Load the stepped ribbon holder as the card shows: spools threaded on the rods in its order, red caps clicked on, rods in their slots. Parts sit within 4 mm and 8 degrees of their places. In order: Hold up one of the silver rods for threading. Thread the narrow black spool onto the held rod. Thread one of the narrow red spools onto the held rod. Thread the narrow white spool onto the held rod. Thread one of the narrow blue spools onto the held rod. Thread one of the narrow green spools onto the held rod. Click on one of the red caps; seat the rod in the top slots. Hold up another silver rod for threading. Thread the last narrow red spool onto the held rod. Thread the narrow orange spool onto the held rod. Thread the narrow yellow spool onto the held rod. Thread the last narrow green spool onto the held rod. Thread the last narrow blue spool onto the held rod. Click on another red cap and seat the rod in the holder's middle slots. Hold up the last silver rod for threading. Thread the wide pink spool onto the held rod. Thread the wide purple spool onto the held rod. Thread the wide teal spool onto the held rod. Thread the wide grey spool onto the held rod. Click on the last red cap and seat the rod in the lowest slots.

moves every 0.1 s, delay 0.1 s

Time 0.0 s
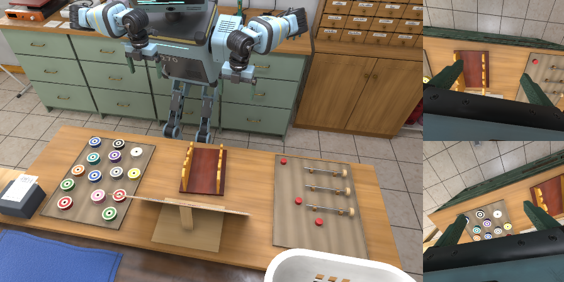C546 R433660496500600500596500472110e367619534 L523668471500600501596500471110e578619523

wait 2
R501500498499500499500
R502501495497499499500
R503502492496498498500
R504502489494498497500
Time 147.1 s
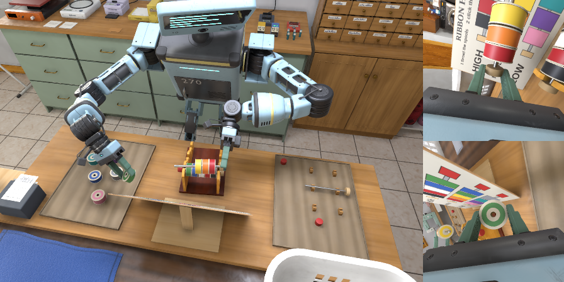C546 R429700399560572466431568523048e370681488 L509691399483541410500591542030e595659453

R521485503510511473500 L498499500
R520487499510511473500 L491500500
R519488497510511474500 L482500501e481497490
R521489497510510476500 L478500501
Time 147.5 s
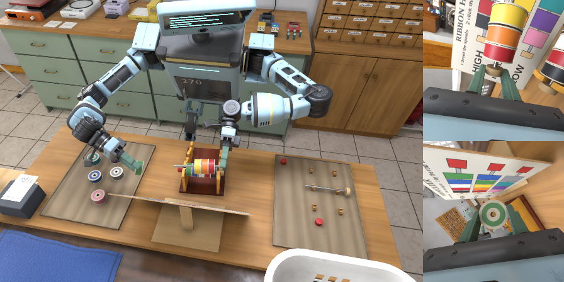C546 R438693401580549465468584544048e370688490 L507690399483541410500591542030e593659452

R525490497508508479500 L478499500
R526493498504505487500 L481499500
R522498499502502495500 L485500500
R513499500 L491500500
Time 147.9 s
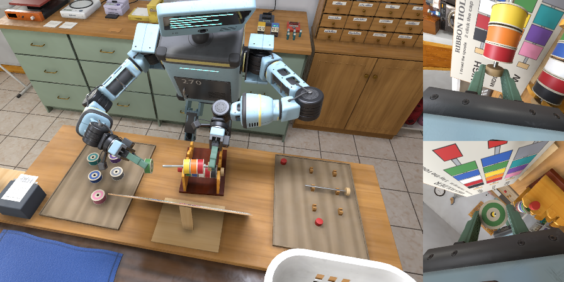C546 R448689400587529460498582557048e373695491 L498690399484541410500591542030e584658447

R504500500 L497499500
hold
hold
hold
L498500501
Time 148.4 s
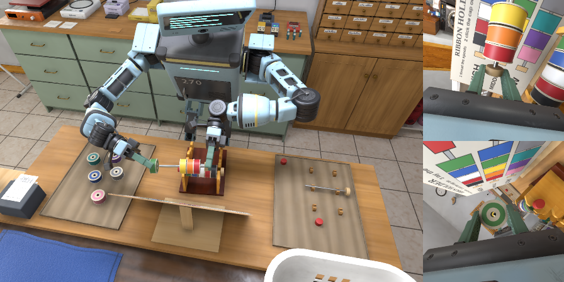C546 R452688400587529460499582558048e374695490 L496690399483541410500591542030e582658446

L497499501
L496499501
L495499500
L495500500
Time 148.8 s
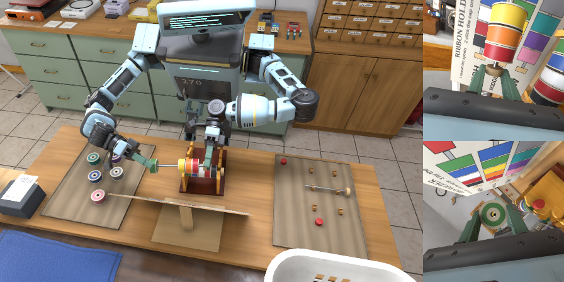C546 R452689400587529460499582558048e374695490 L495690399483541410500591542030e581658446

L495500500
L495500500
L495500500
hold
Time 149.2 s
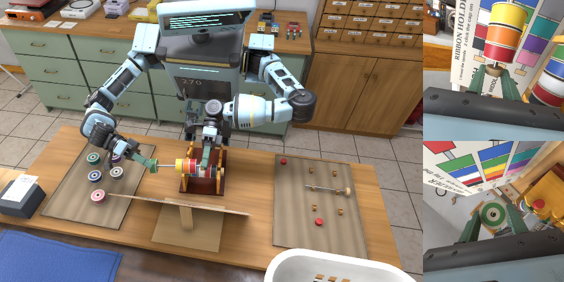C546 R452688400587529460499582558048e374695490 L492690399483541410500591542030e578658445

hold
hold
L491499501
L481499500
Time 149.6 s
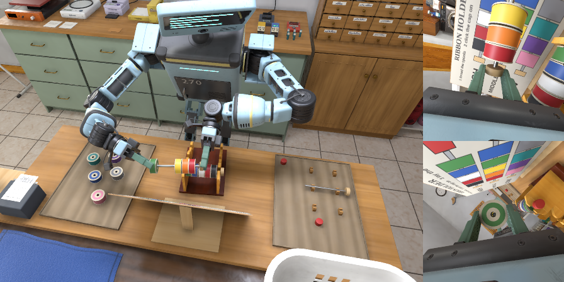C546 R452688400587529460499582558048e374695490 L492690399484541410500591542030e578658445

L473500500
L471500500e471498494
L475500500
L482499500
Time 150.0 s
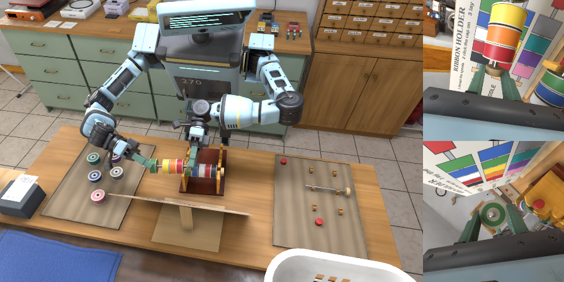C546 R452688400587529460499582557048e374695490 L480690399484541410500591542030e567659442

L491500500
L497499500
hold
hold
R500500500500500500513
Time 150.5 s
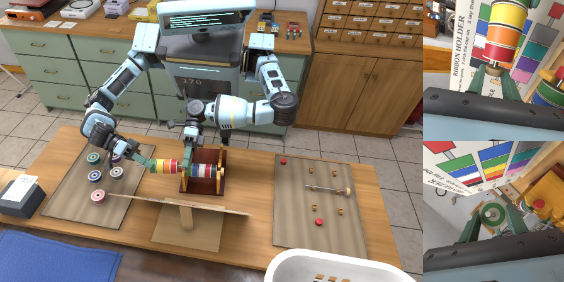C546 R452688400587529460499582558048e374695490 L477690398483541410500591542030e562658441

hold
hold
hold
hold
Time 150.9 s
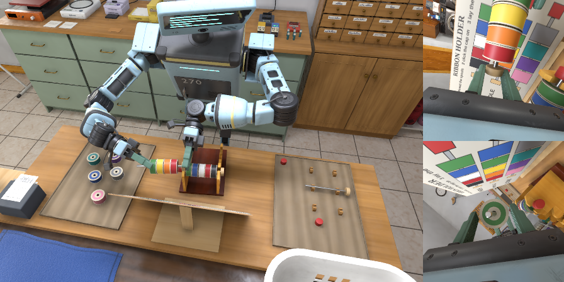C546 R452689400587529460499582558061e374695490 L477690398483541410500591542030e562658441

hold
R489496506 L513500500
R477494511499499502500 L527500501
R467498515496496508500 L539499501
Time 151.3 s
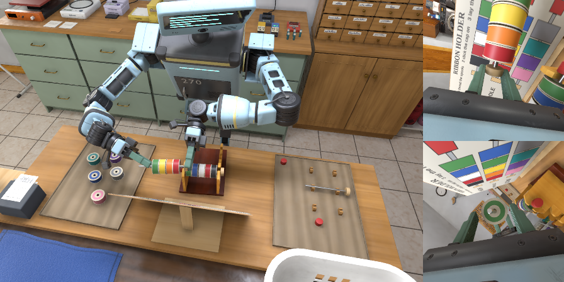C546 R448687401587529460499582557061e373694491 L480690398484541410500591542030e564659442

R461504517492492515500 L545500501
R460510516489489521500 L547500500e548497516
R462516513488487524500 L544500500e545497518
R463519512488487526500 L536499500e534498516
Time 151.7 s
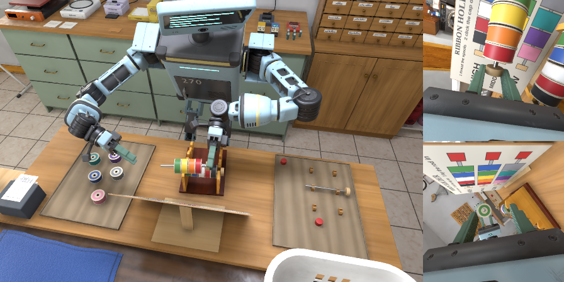C546 R432690408583545466472585544061e365690497 L500690399483541410500591541030e583658447

R463519512488487526500 L526501500
R462517512487486526500 L514500500
R461517511487486526500
R461518510487486526500 L500500500
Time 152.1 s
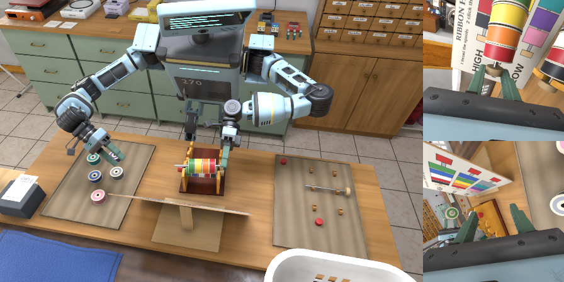C546 R415698413567568470434573517061e360685501 L509690399483541410500591542030e595658453

R462517510487486526500
R462516510487487526500
R461516510487487526500
R461516510487487526500
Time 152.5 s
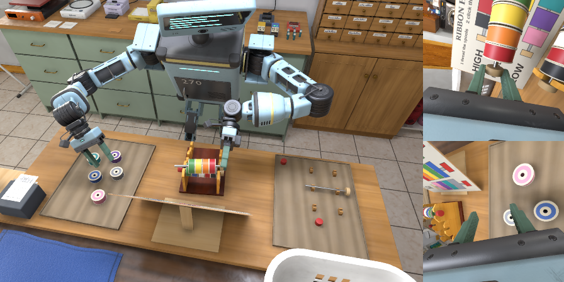C546 R400705416547581466412547492061e355681507 L509691399483541410500591542030e595658453

R462516509488487526500
R467524507490489522500
R475532506492491517500
R486531504495495509500
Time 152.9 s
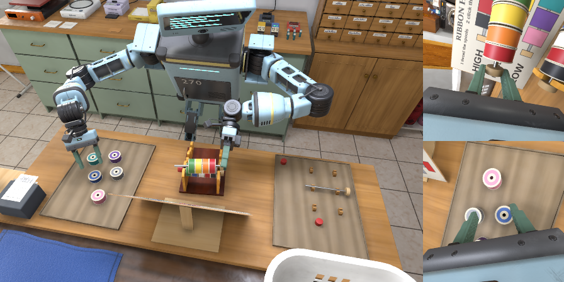C546 R383716420521587456406506467061e350680517 L509690399483541410500591542030e595658453

R495524501498499503500e499501507
R499513500e500500502
hold
hold
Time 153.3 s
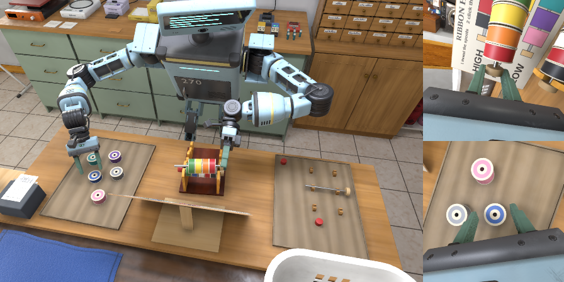C546 R380724420518587453407500464061e350681521 L509691399483541410500591542030e595658453

hold
R500500500
hold
R501504500
R501511500
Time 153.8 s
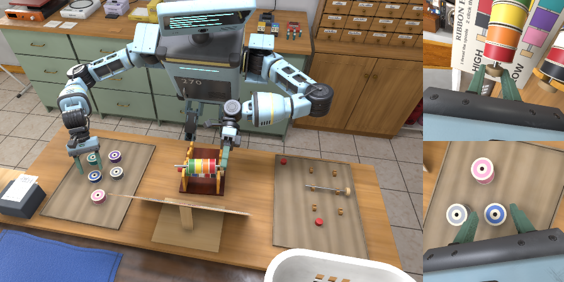C546 R380724420518587453406500465061e350681521 L509691399483541410500591542030e595658453

R500517500
R500519500
R500517500
R500515500
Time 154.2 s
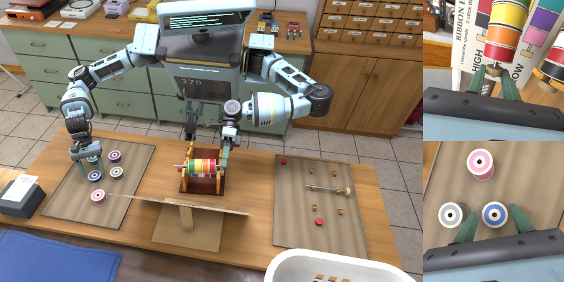C546 R381731420518587453407500465061e350683521 L509691399483541410500591542030e595658453

R500510500
hold
hold
hold
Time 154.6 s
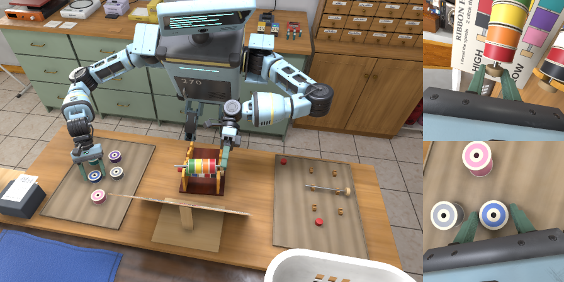C546 R381735420518587453406500465061e351685521 L509691399483541410500591542030e595658453

R500500500
R500500500500500500460
R500500500500500500460
R500500500500500500460
R500500500500500500460
R500500500500499500490
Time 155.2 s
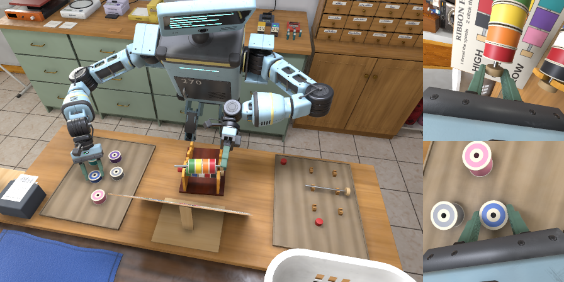C546 R381735420518587453406500465049e351685521 L509691399483541410500591542030e595658453

R500500500500500500490
R500500500500500500490
hold
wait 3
R500488500
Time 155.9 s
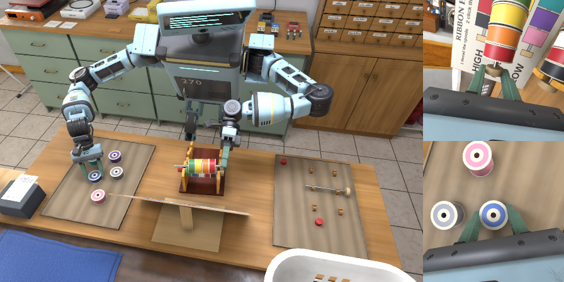C546 R381735420518587453407500464049e351685521 L509691399483541410500591542030e595658453

R503475499501501499500
R512467497504504492500
R523467494507508485500
R532472491510511480500
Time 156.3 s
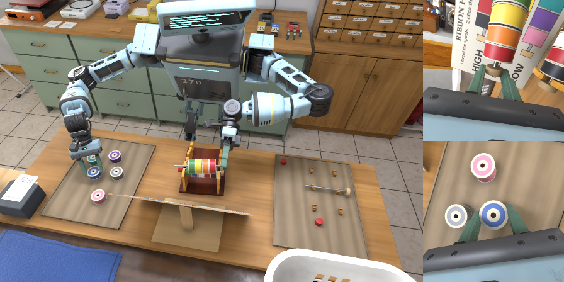C546 R382728420519587454406503465049e351683519 L509690399483541410500591542030e595658453

R537478488512512476500
R539481488513513475500
R539480488513513475500
R540480488513513475500
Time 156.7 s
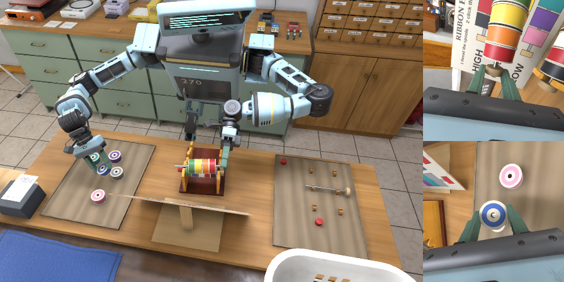C546 R398715415543583465410541488049e355684509 L509691399484541410500591542030e595658453

R539479487512513474500
R539479487512513475500
R538478487512513475500e512505486
R538478486512513475500
